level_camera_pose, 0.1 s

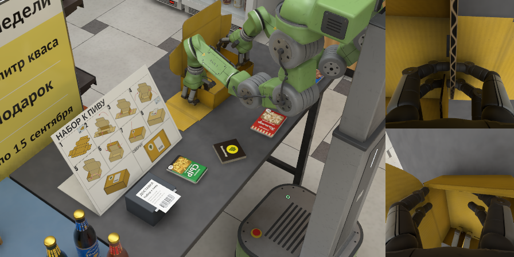R 150 1217 1658, -37 88 31, 60 48 -64, 79, tips 19 -47 147, 18 47 147, -18 47 147, -18 -47 147. L 14 1301 1486, 0 100 1, -65 1 -76, 0, tips 19 8 127, 18 -5 127, -18 -15 127, -18 0 127. Base. Camera 1298, 0 70 71, 100 0 0
R538804664463588531560548436079t500500500i500500500m500500500r500500500 L504825621500600501435501424000t500500500i500500500m500500500r500500500 B500500500

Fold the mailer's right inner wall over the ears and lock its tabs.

R538807665463588531560548436093i500514498m500501500r500499500 L504829620500600500435500424000t500496500i500510498m500506498r500495497
